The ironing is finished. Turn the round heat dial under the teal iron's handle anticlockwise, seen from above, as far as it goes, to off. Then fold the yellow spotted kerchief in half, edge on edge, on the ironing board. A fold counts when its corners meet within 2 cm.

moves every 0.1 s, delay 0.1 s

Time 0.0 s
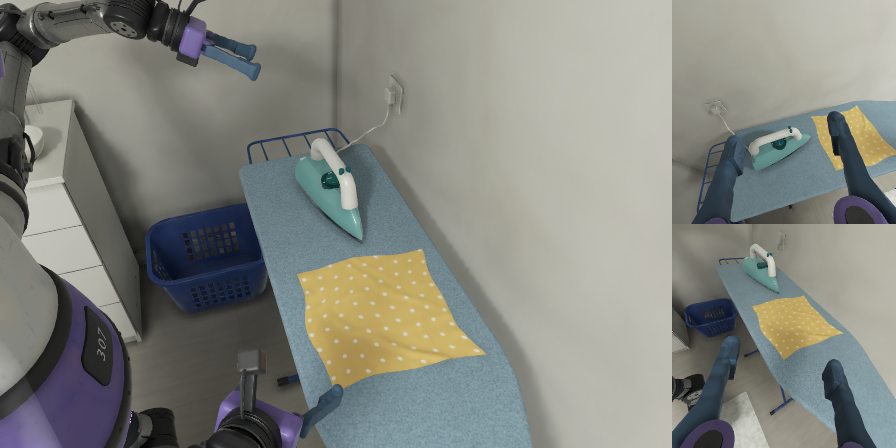C544 R485643329528552581593508463100e440673238 L463597459588546511519486403100e343594482

hold
L499504503501499499500
L497510507502498498491
L494521514504497496500
L492532522506495494492
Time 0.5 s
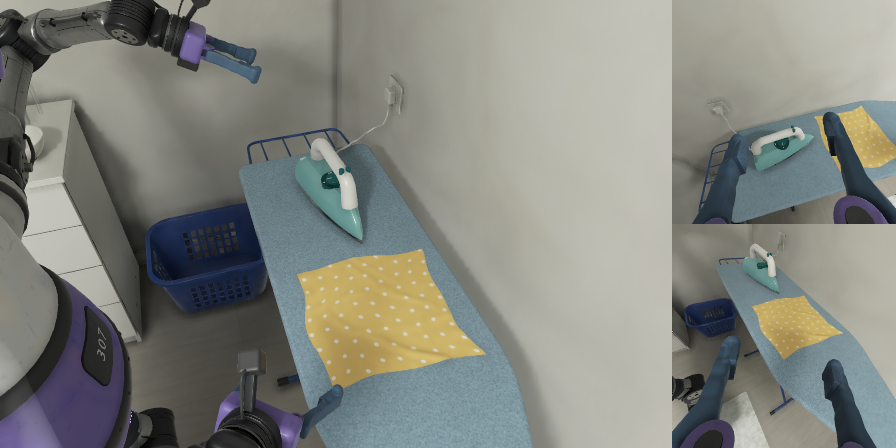C544 R485643329528552581593508463100e440673238 L462600461589544514521488403091e342597483

L490539526507493493500
L490541526507493492493
L494542524508492491500
L499544522508492492494
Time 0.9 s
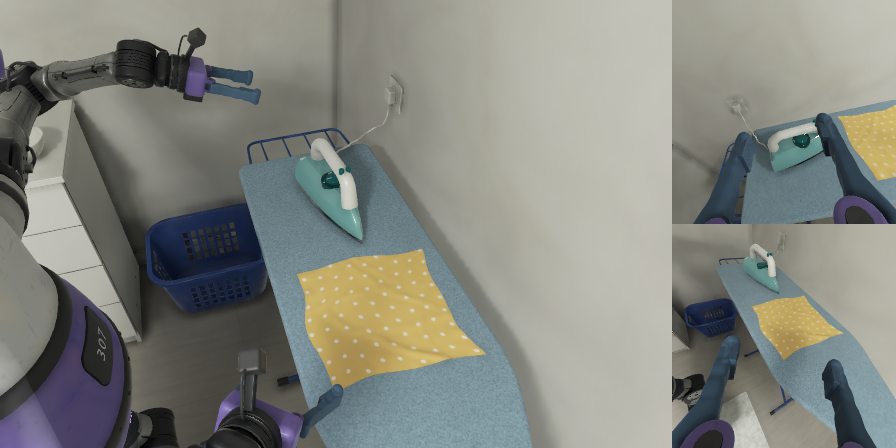C544 R485643329528552581593508463100e440673238 L458617472591531527529495405076e337622483

L505543517506499494500e487529489
L509541512503509497495
L513542507501515500500
L517542504500517500494
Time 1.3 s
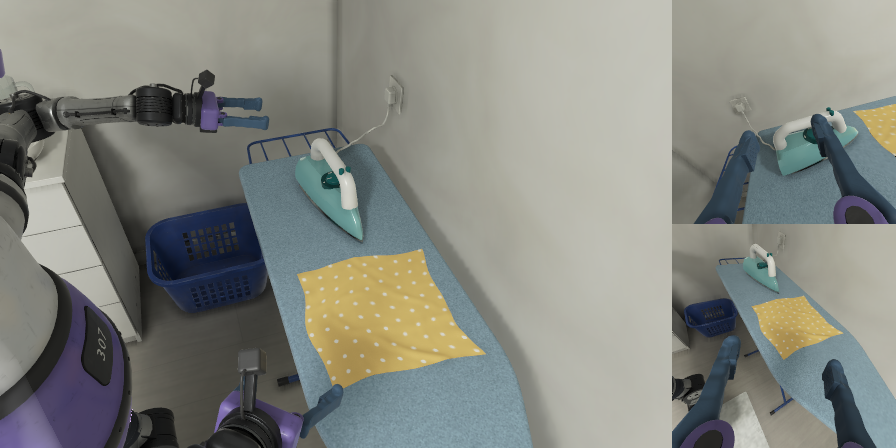C544 R485643329528552581593508463100e440673238 L461637479594523524525500403065e331637478

L518536502500515500500
L514526501500511500500
L512520500500509500500
L511519499500509500500
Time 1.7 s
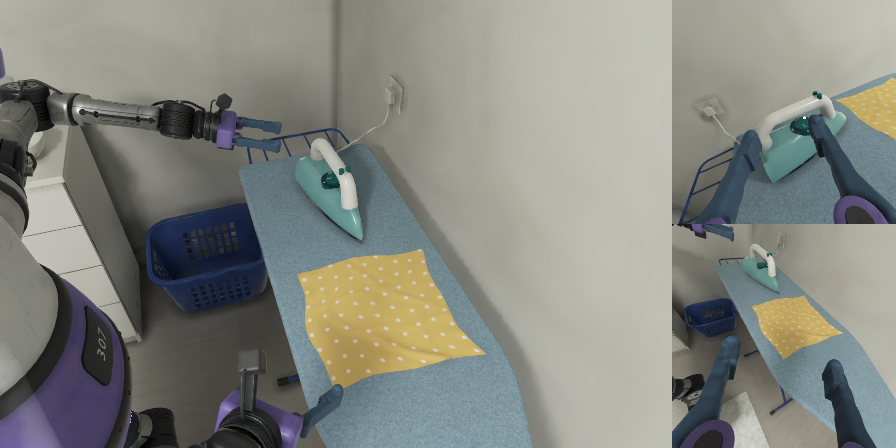C544 R485643329528552581593508463100e440673238 L468651480597522504504500400059e334631481

L510519500500508500495
L509517501500506500500
L508515500500506500500
L507515500500506501500
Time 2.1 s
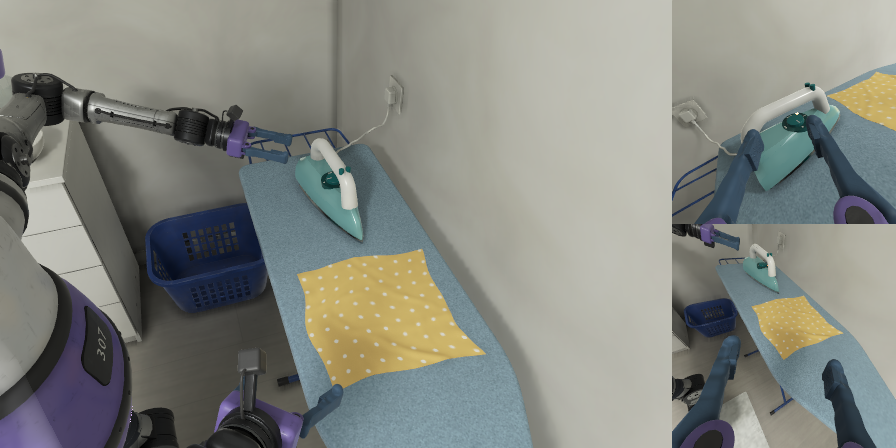C544 R485643329528552581593508463100e440673238 L472659480597522493493500400054e340628483

L507515500500505501500
L506515500500505500500
L507515499500506500497
L508516499500507501500
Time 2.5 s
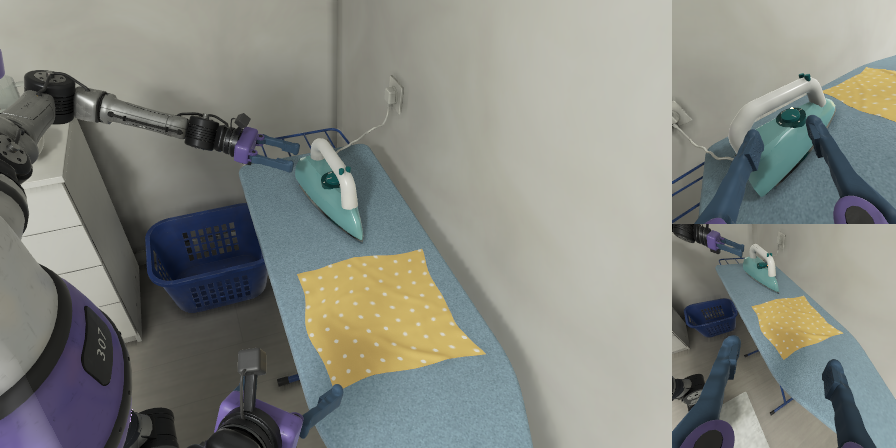C544 R485643329528552581593508463100e440673238 L475665480596522485485500401054e346627484

L507513499500505501500
L503507499
hold
L500499500500500500500
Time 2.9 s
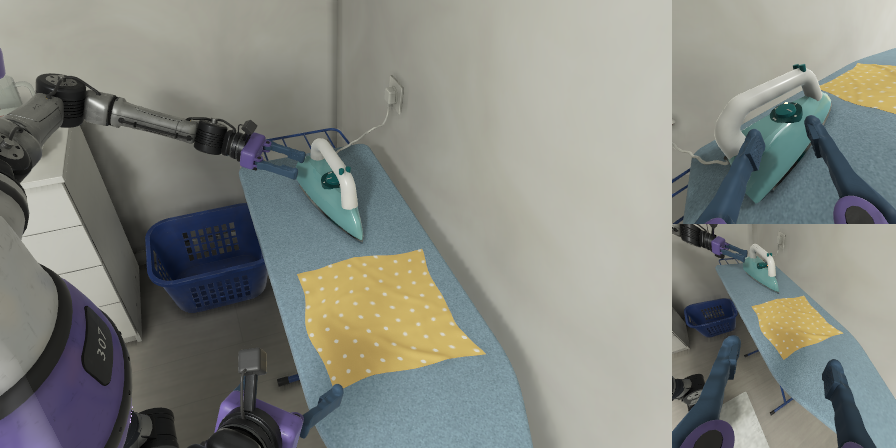C544 R485643329528552581593508463100e440673238 L478670480595523479479500402051e350630485

hold
hold
hold
L506501499500500499500
L514503497499500498500
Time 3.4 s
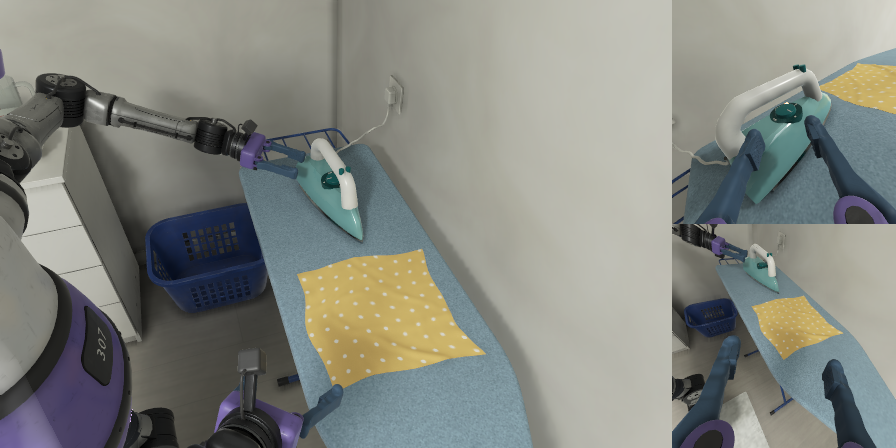C544 R485643329528552581593508463100e440673238 L478670480595523479479500402051e350629485

L523504495499500496500
L528505494499500495500
L526505494
L523503495500500498500
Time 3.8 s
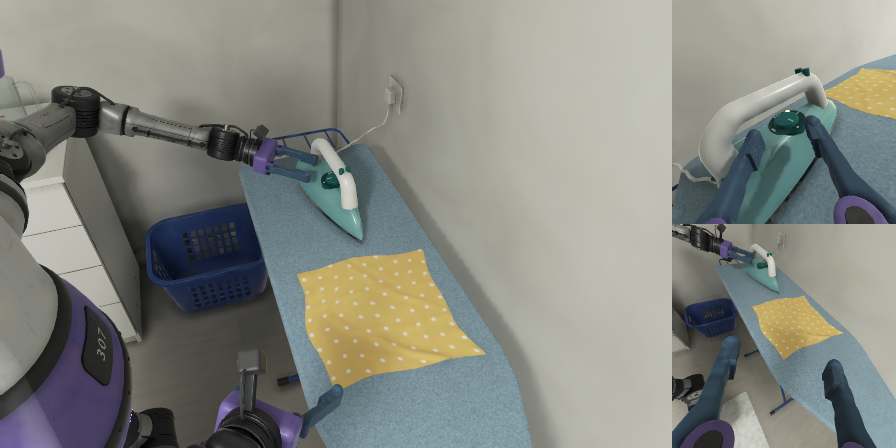C544 R485643329528552581593508463100e440673238 L487671478596517478478500402051e358637483

L520502496
L518502496
L516501497
L513501497
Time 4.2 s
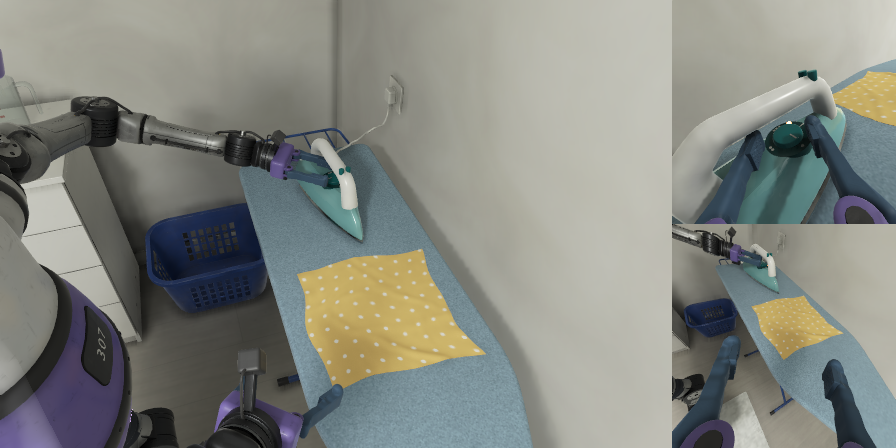C544 R485643329528552581593508463100e440673238 L496672475596515478478500402051e366641482

L507500498
hold
L500500500
hold
hold
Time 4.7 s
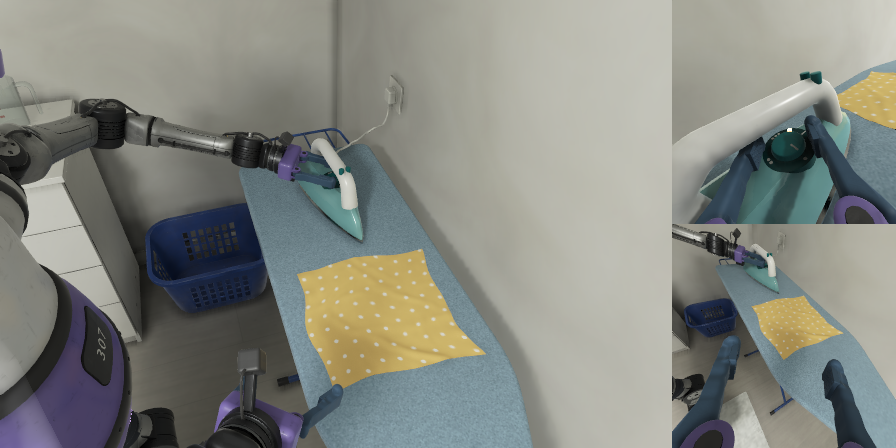C544 R485643329528552581593508463100e440673238 L500673475596516478478500402051e370642481

L500500500500500500479
hold
hold
L500500501
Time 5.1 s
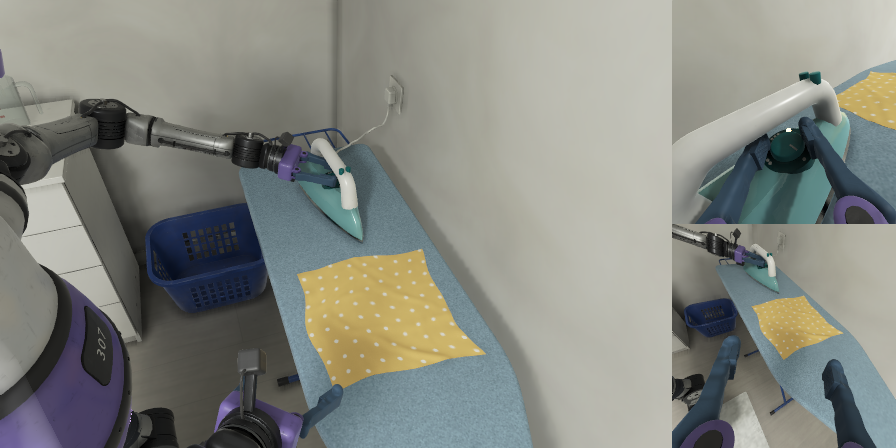C544 R485643329528552581593508463100e440673238 L500673474596516478478500402037e370642481

L500500501500499500500
L500500501500496500492
L500500501500492500500
L501500501500488500500
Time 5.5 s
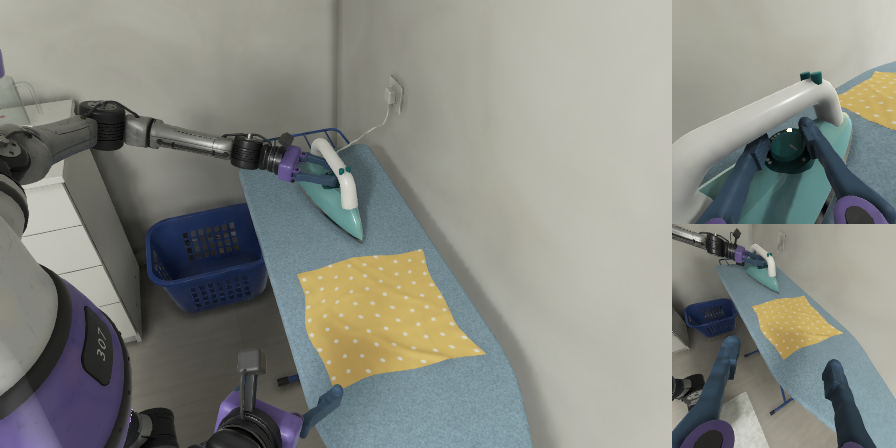C544 R485643329528552581593508463100e440673238 L500673474597516483482500402037e369643481

L501501501500484500500
L501501500500483500500
L501501500500483500500
L501501501500483500500
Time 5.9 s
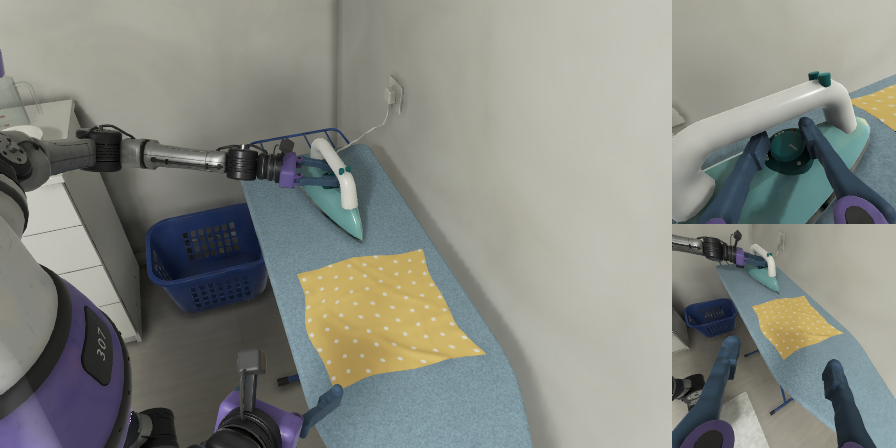C544 R485643329528552581593508463100e440673238 L500673475598516507507500400037e366655475

L501501501500482500500e507539469
L501501501500482500500
L501501501500483499500
L501501501500483499500
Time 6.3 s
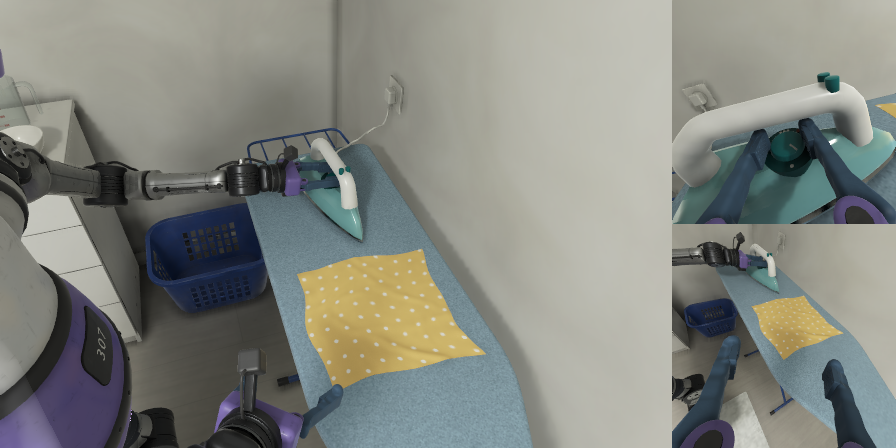C544 R485643329528552581593508463100e440673238 L500673475593516534534500406037e368672463

L500501501500483500500
L500501501500486500500
L500501501500491500515
L500501500499495500500
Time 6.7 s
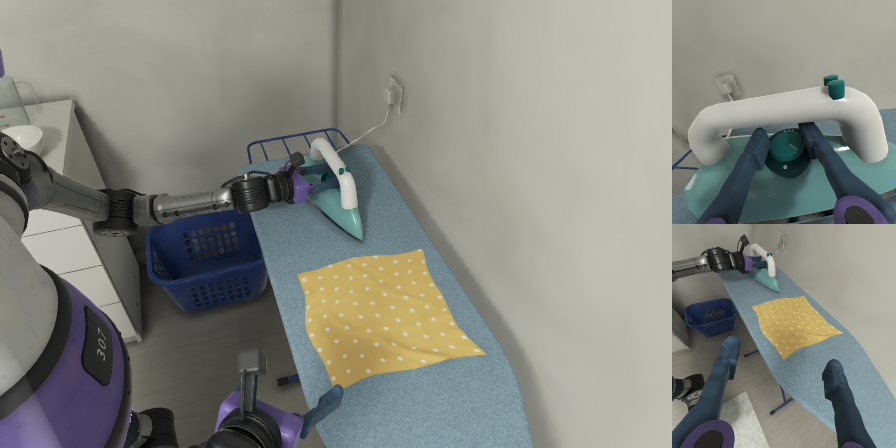C544 R485643329528552581593508463100e440673238 L499672476583515554555500416037e375681450

L501501500
hold
L501500499500501500500
L501500499500504500500
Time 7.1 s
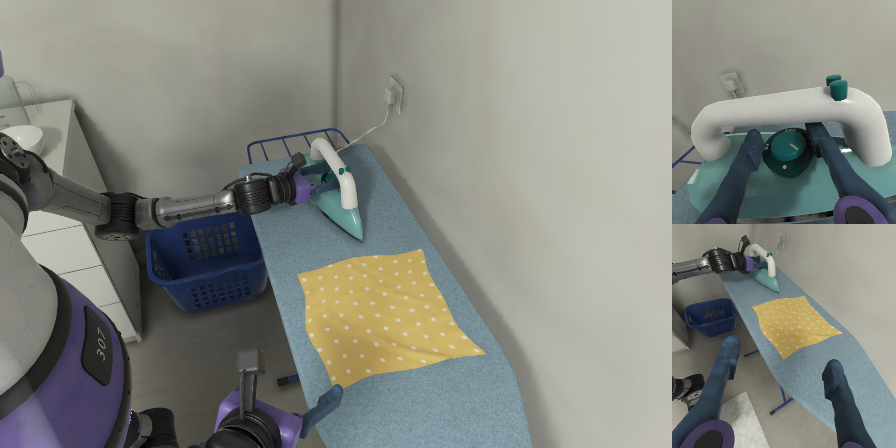C544 R485643329528552581593508463100e440673238 L499673476581516557557500418052e377682448

L501500499500508500500
L501500500500513500500
L501500499500516500500
L501500499500518500500
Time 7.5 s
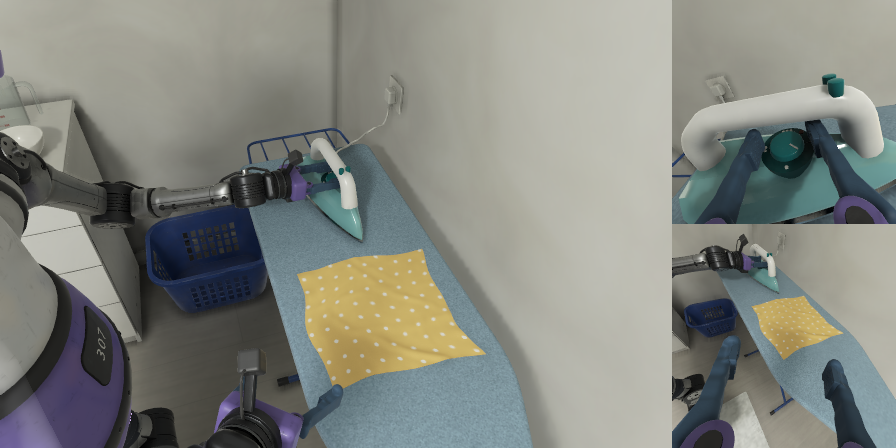C544 R485643329528552581593508463100e440673238 L500673476588516544545500410052e373679454

L501500499500519500500
L500500499500518500500
L500500499500518500500
L501500499500519500500
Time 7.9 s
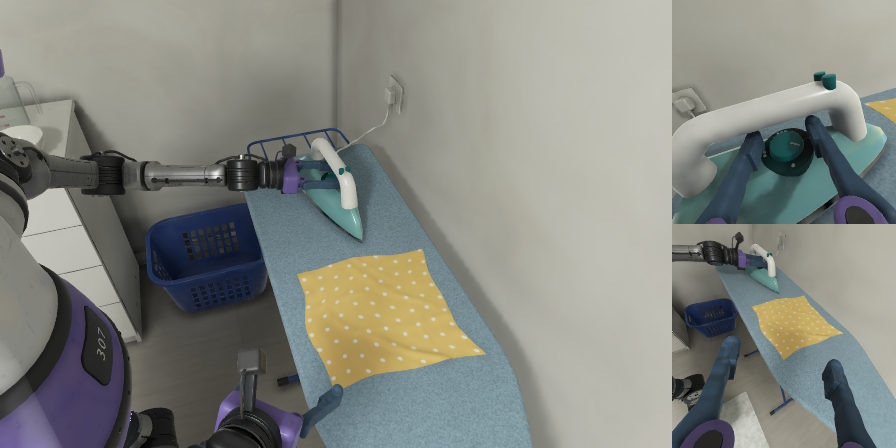C544 R485643329528552581593508463100e440673238 L500673475597516518518500402052e367667467

L501500499500518500500
L500500499500518500500
L499500500500517500500
L499500501500514500500
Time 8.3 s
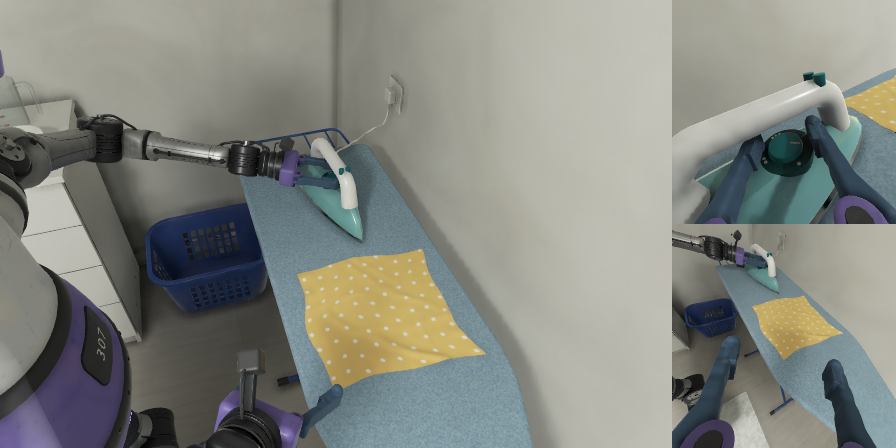C544 R485643329528552581593508463100e440673238 L500673475598515491491500400052e367650478

L499500500500510501500
L499500500500505501500
hold
hold
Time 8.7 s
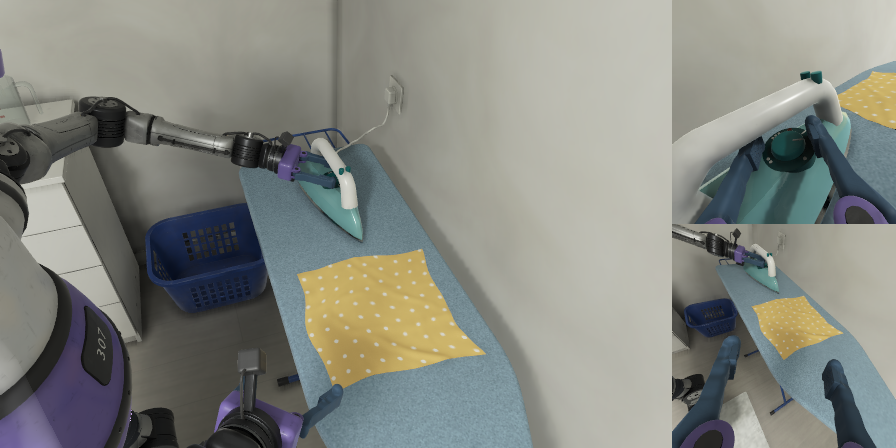C544 R485643329528552581593508463100e440673238 L500673475597516479479500402052e370641482

L500500499500500500478
hold
L500500500
hold
hold
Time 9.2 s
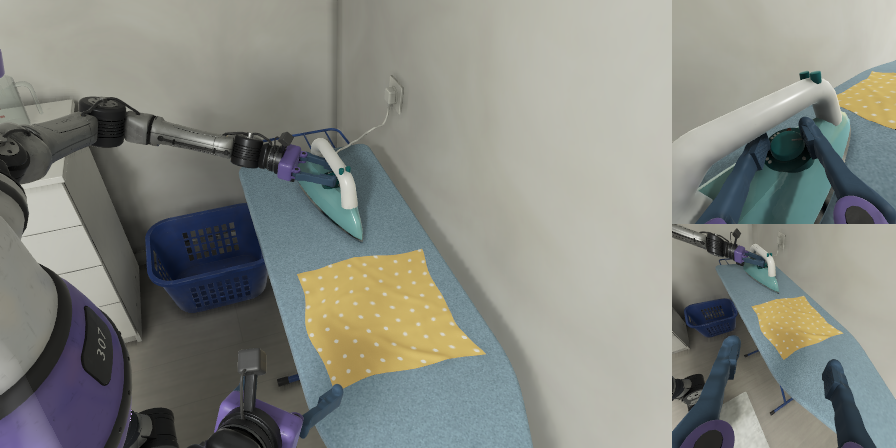C544 R485643329528552581593508463100e440673238 L500673475597516479479500402038e370641482

hold
L501500500500500500492
L501500500500497500500
L501500500500492500500
L502500499500488500500
L502500499500485500500
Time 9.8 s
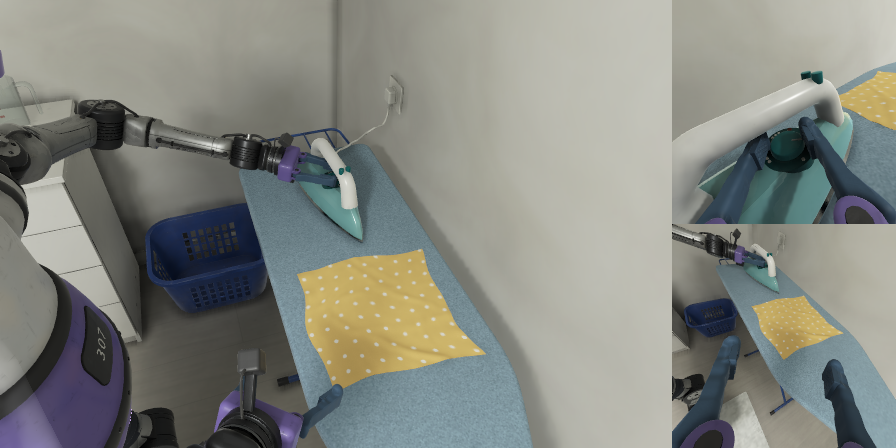C544 R485643329528552581593508463100e440673238 L500673475598516485485500401038e368644481

L501500499500483499500e493549475
L501500499500482499500
L501500500500482500500e503549464
L500500500500483500500
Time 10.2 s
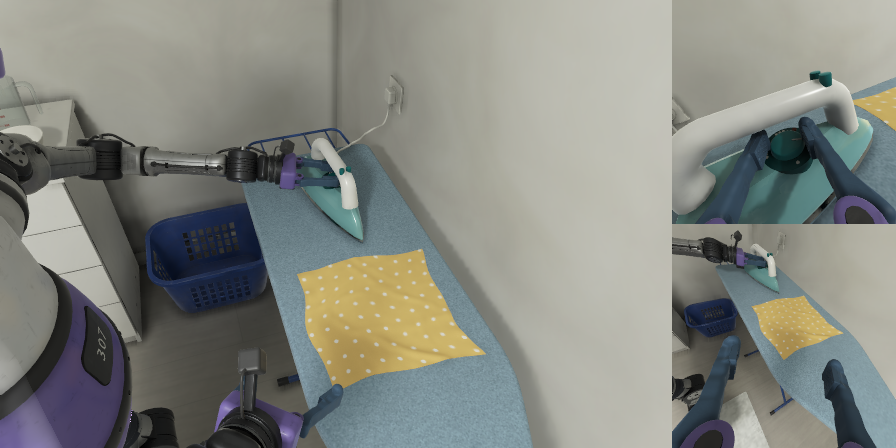C544 R485643329528552581593508463100e440673238 L500673475598516510511500401038e366662471

L500500501500483500500
L500500501500482500500
L500500501500482500500
L500500501500483500500e520524460
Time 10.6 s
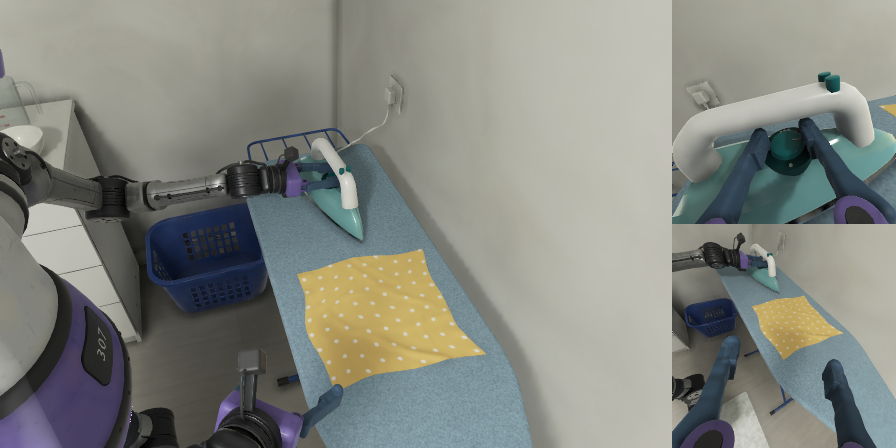C544 R485643329528552581593508463100e440673238 L500673476592516537537500407038e370679455

L500500501500486500500
L500500500500491500514
L500500500500496500500
L500501500500498500500
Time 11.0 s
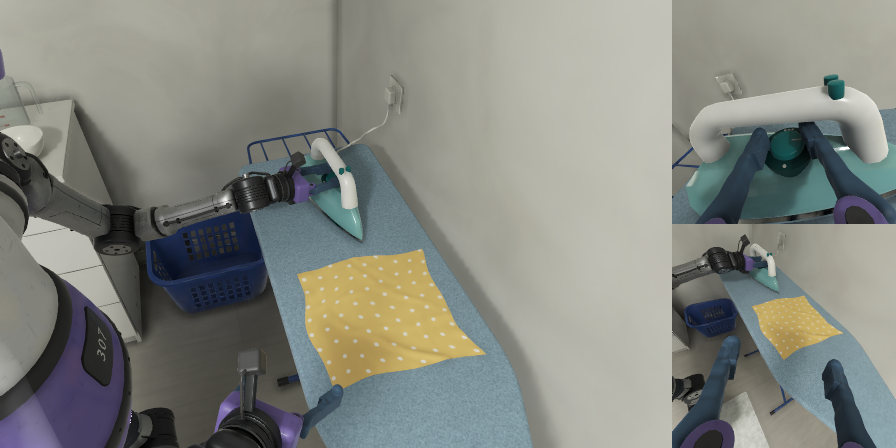C544 R485643329528552581593508463100e440673238 L499673476582516555555500417038e377686441

hold
L501500499
hold
hold
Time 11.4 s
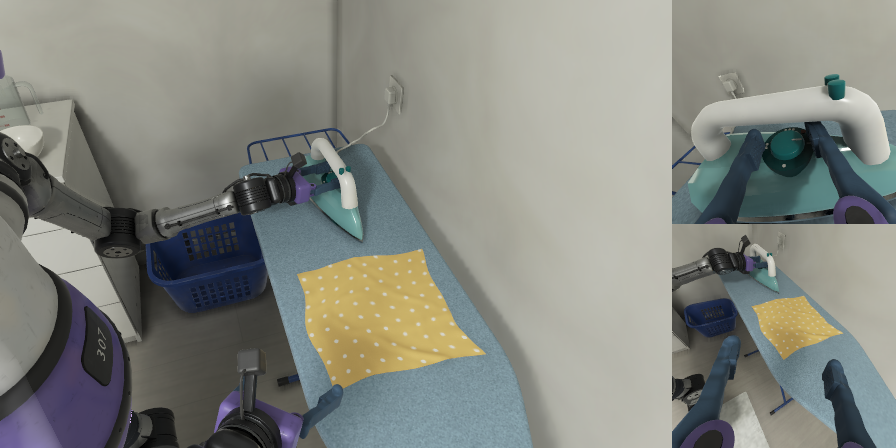C544 R485643329528552581593508463100e440673238 L499673476581516556557500418052e378687440

hold
R504502502500501500500 L496500499500503500500
R509505505499502500492 L491499497500508500500
R516508509498504501500 L486498494500513500500
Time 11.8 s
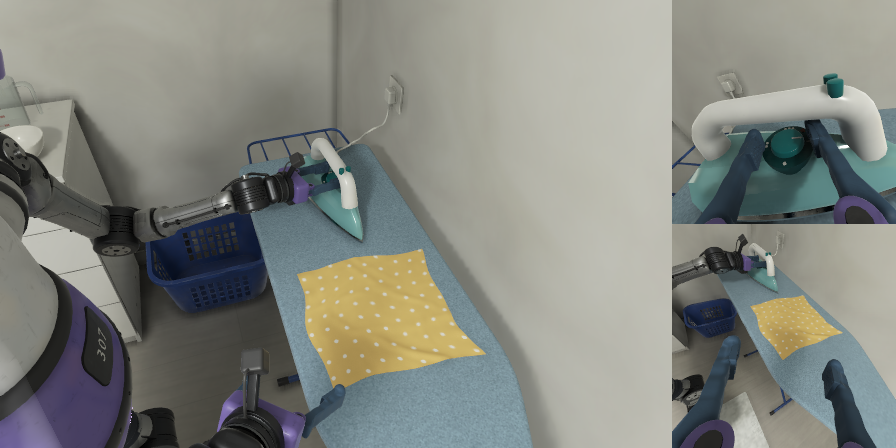C544 R487644329529552580592508462100e440673238 L498673475583516553554500416052e377686441

R523511513497505501486 L482497492500516500500
R528515515496506501500 L482495489498514504500
R531517516496507502492 L484494486497512508500
R532517517496508502500 L489492481496510512500
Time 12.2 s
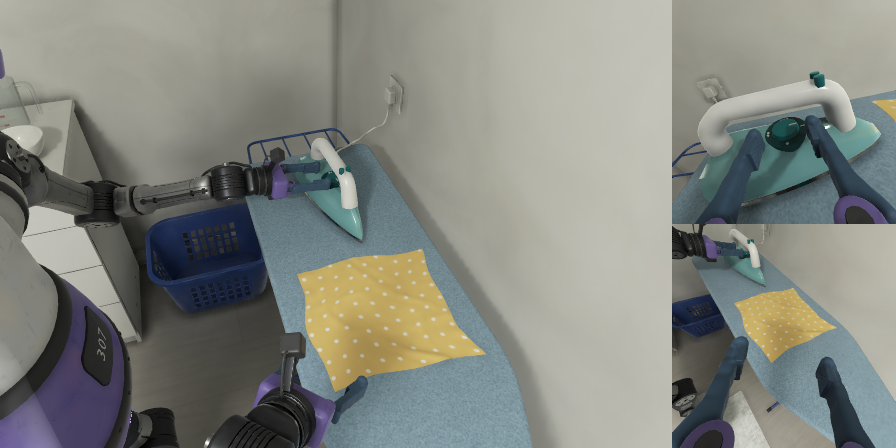C544 R497650335534557575589507455080e445673244 L491671471592520535535500406052e363679455

R531516517496508501492 L493492477495508515500e504471528
R531516517496507501500 L500493473495506517500e518479518
R532517517496507501493 L508495469496506517500e531486509
R532517517496508501500 L514497466496505517500e541492501
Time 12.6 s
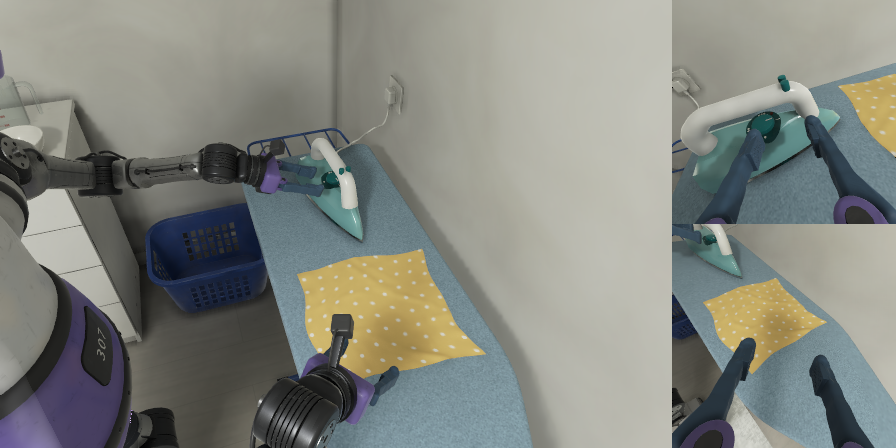C544 R511657343540562568583506445064e452672253 L489668460588543522524501403052e364668467

R532517517496508502492 L518498464496505517500e549495493
R532517516496508502500 L521499464496505517500
R531517516496507501492 L524501466496504516497
R531516517497507501500e509496527 L527503469497504513500
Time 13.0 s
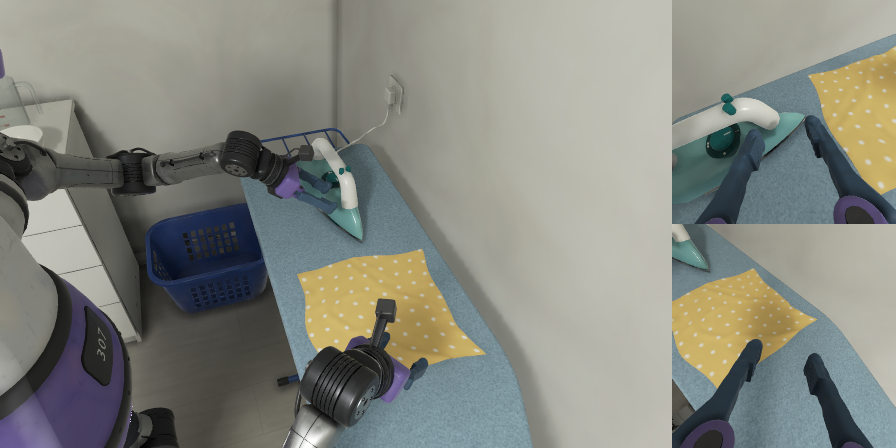C544 R526665350546567558576505435049e458671264 L497667445575565513517501401052e385665465

R532516517497508501493e509495529 L531506473498504510489
R532517517496508501500e510492528 L538510479499503505500
R531516516496507501493 L544514484500503501492
R529515515496507501500 L545516489500503499500
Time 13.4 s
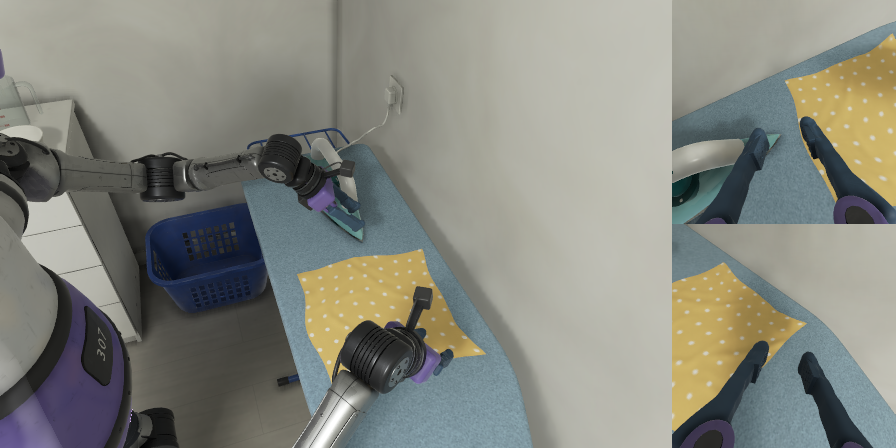C544 R540672358550571549568502427034e463668276 L513671433567574508512500401036e405661455

R525513514497506501500e510486521 L542516493500503498497
R518509510498505501500e509487512 L532513495
R511506505e507490505 L521509497
R505503502 L510504500
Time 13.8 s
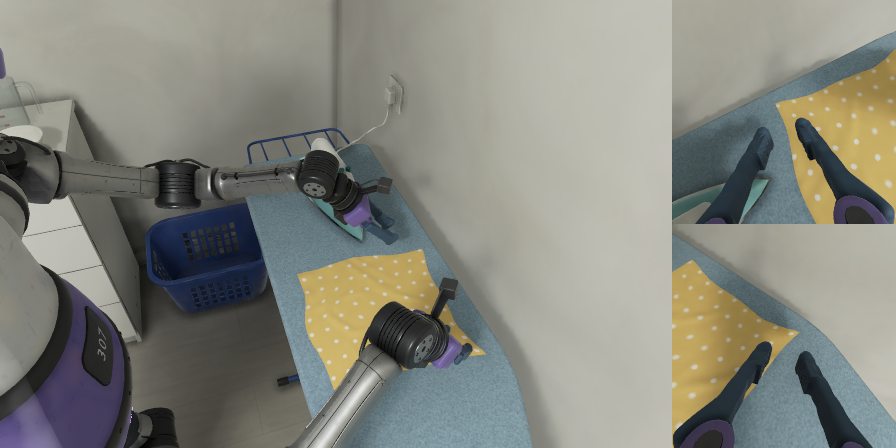C544 R550677363552574542562500422032e467662285 L529677430567574506508500400030e416658446

R501500500500501500500
hold
R500500500
L500500500
hold
